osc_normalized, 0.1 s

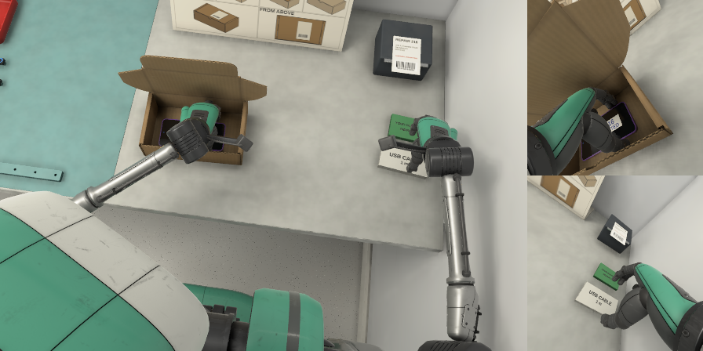R 498 -451 885, 1 0 -100, 99 -14 1, 69, tips 15 5 124, 24 89 126, 6 89 125, -10 41 66, -22 39 60. L 497 -13 819, 0 0 -100, -100 -5 0, 73, tips 15 -3 125, 23 -92 126, 6 -91 125, -10 -41 66, -21 -39 60. Base. Camera 49 -169 1829, 34 2 -94, 14 -99 3

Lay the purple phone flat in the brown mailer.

[0.003, -0.003, -0.080, -0.001, 0.000, 0.014, -0.45, 0.000, 0.000, 0.000, 0.000, 0.000, 0.000, 0.000, 0.000, 0.000, 0.000, 0.000, 0.000, 0.000, 0.000, 0.000, -0.005, 0.010, 0.083, -0.001, -0.058, 0.001, -0.47, -0.006, 0.062, 0.000, 0.000, 0.000, 0.000, 0.000, -0.033, 0.001, 0.000, 0.006, 0.017, 0.000, 0.006, 0.017, 0.000, 0.000, 0.000]
